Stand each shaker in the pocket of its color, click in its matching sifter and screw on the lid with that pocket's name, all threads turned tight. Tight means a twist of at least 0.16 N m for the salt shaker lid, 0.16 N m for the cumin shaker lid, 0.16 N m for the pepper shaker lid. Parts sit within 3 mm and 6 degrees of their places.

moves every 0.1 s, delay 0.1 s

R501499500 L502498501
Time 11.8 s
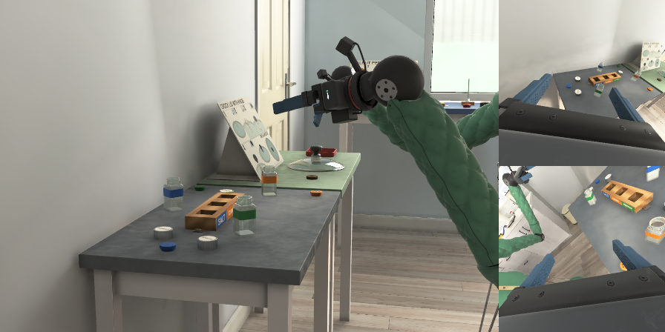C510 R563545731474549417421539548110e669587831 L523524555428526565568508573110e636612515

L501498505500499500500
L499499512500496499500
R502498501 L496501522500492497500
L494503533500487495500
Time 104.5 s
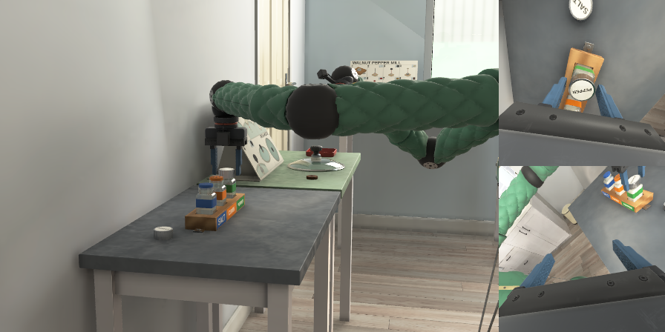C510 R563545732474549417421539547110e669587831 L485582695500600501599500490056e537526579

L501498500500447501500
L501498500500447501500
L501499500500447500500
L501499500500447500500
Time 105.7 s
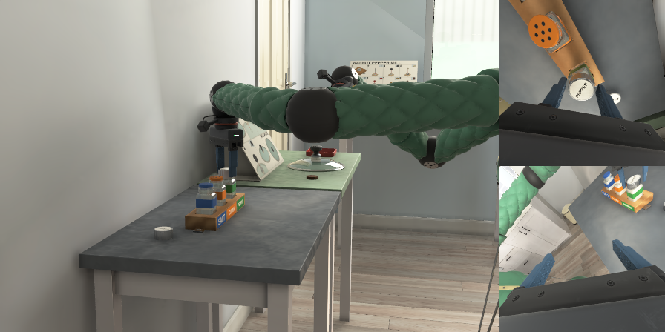C510 R563545732474549417421539548110e669586831 L485582695500600500438500579056e537528579

L501498500500449500500
L501497499500453500500
L501499499500463500500
L501498500500476500500
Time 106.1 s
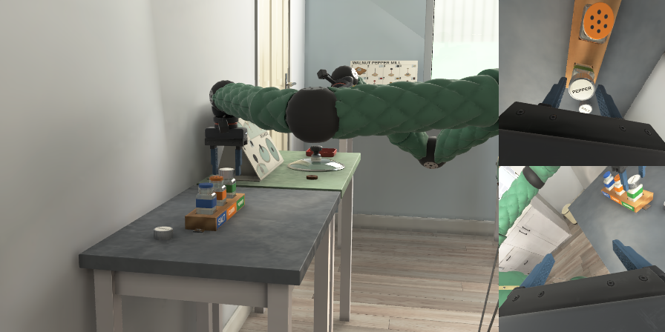C510 R563545732474549417421539547110e669586831 L485582695500600500402500519056e537528579

L501498500500490500500
hold
L501498499500500500460
L501498500500500500460
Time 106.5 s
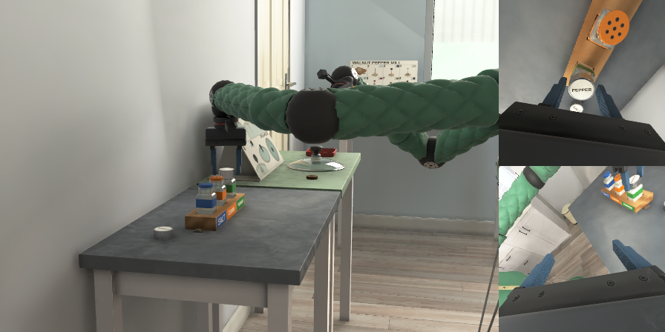C510 R563545732474549417421539548110e669586831 L485582695501600500400501504056e537528579

L501499500500500500460
L501499500500501500490
L501499500500501500490
L501499500500507500490
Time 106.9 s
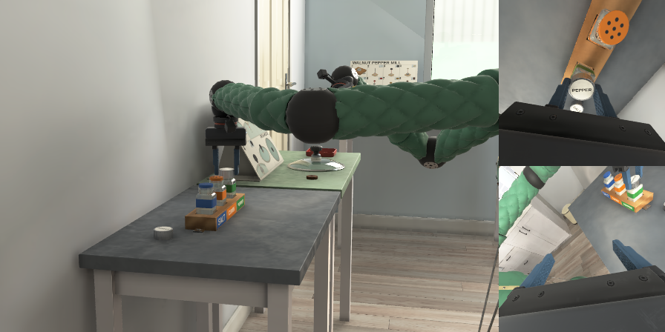C510 R563545732474549417421539548110e669586831 L485582695501600500400501505043e537528579

L501499500500518500500
L501499500500531500500
L501499500500541500500
L501499500500546500500
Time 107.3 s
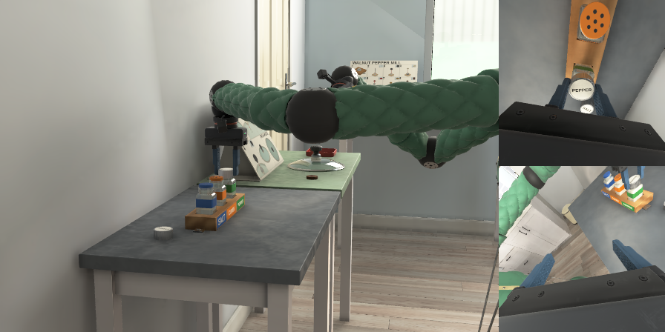C510 R563545732474549417421539547110e669586831 L485582695500600500407501538043e537528579

L501499500500549500500
L501499500500548500500e499498505
L501499500500548500500
L501499500500548500500
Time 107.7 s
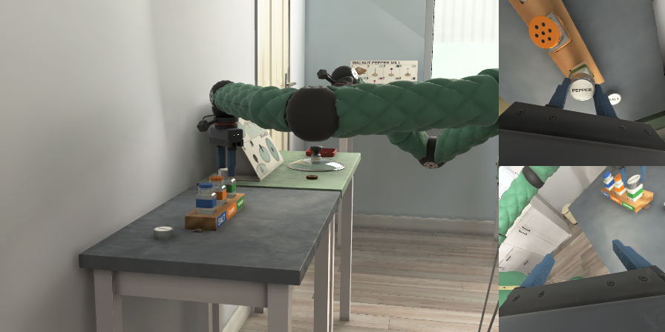C510 R563545732474549417421539548110e669586831 L485582695500600499455501589043e537527579

L501499500500549500500
L501500500501549500500
L501500500501548500500
L501500500500549500500
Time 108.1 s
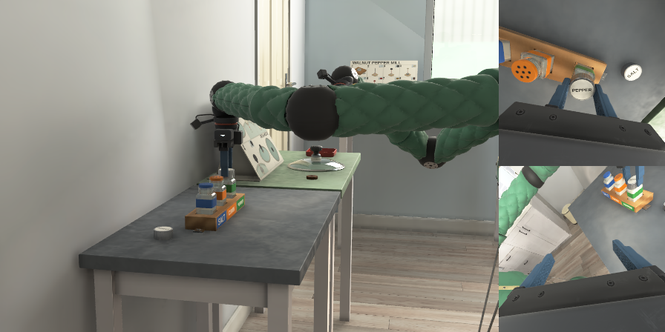C510 R563545732474549417421539547110e669586831 L485582695500600500525500597043e537527579

L501499500500548500500
L501500500501544500500e498500507
L501500500501535500500
L501499500500523500500
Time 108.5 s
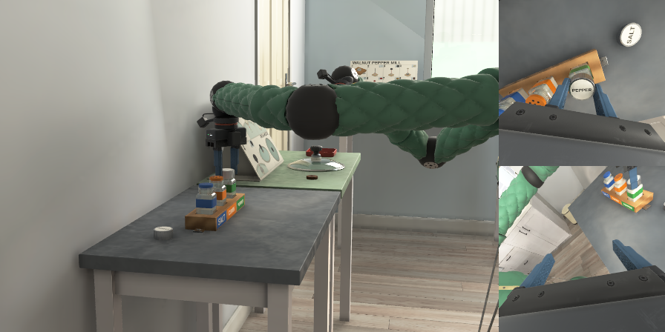C510 R563545732474549417421539547110e669586831 L485582695500600500579500561043e537526579

L501499501500510500500
hold
hold
L501498500500500500500
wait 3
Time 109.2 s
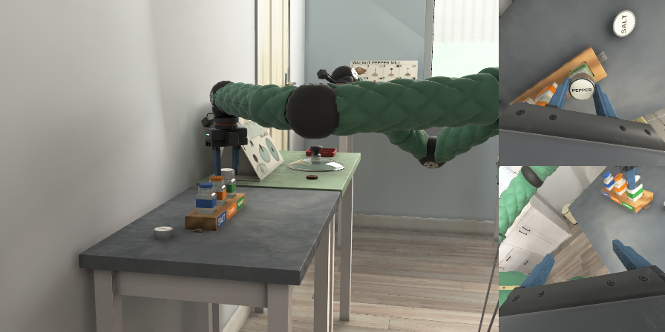C510 R563545732474549417421539548110e669586831 L485582695500600500587500549043e537526579

hold
hold
hold
hold
L501498500500500500522
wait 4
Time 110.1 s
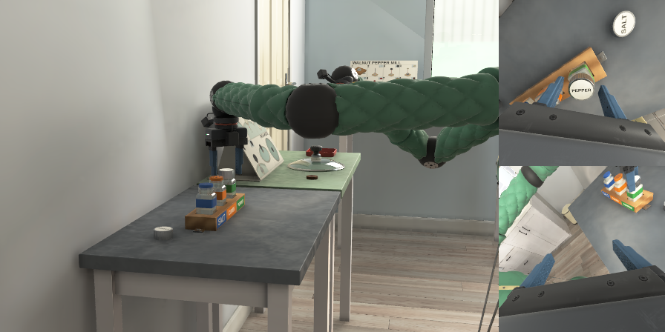C510 R563545732474549417421539548110e669586831 L485582695500600500587500549065e537526579

hold
L501495500502499502500
L500489501503498504500
L500483504506495507500
L500480507508491509500
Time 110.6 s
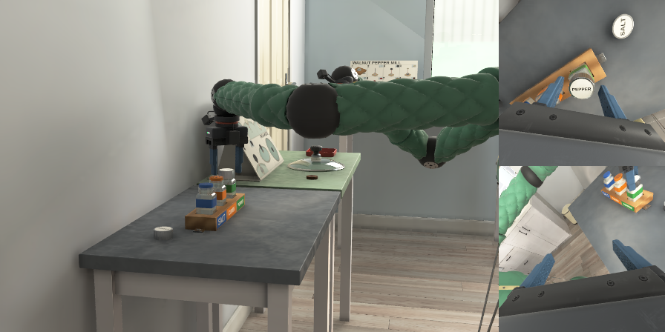C510 R563546732474549417421539547110e669586831 L485580695497600502586502551065e537525578

L500480511509489511500
L501482516510489512500
L502489521510490512500
L502496522509490512500
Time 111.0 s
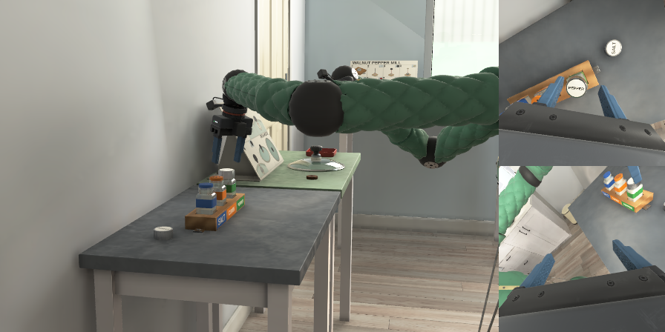C510 R563545732474549417421539548110e669586831 L484572700481597513577507563065e538524574

L502502522509489512500
L502505522510489512500
L502507521510489512500
L502508519510489512500
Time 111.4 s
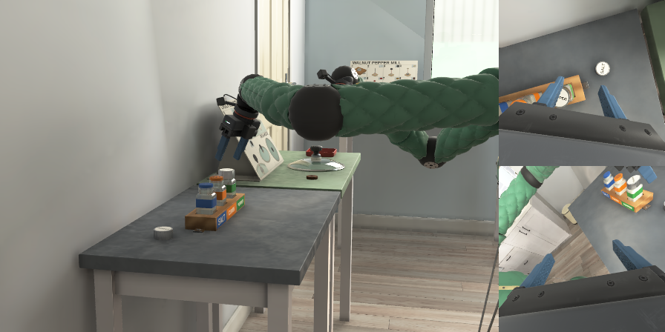C510 R563546732474549417421539547110e669586831 L485573710462590522564509576065e538527575

L501509518510489512500e498515512
L502511518509490512500e498517514
L501511517509490512500e498520515
L501512516510489512500e498522518
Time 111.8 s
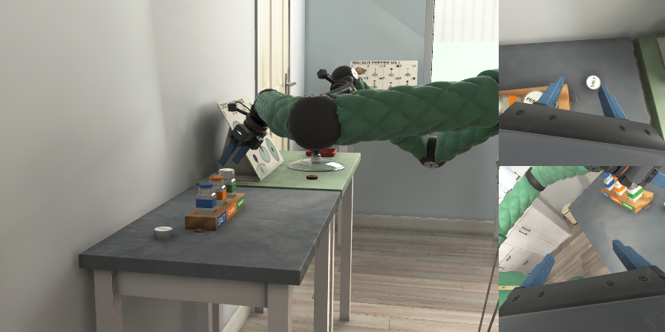C510 R563545732474549417421539547110e669586831 L485577718443578526550507586065e537532579

L500512515510489512500
L501511514509490512500
L501513511506493509500
L501512509504496505500
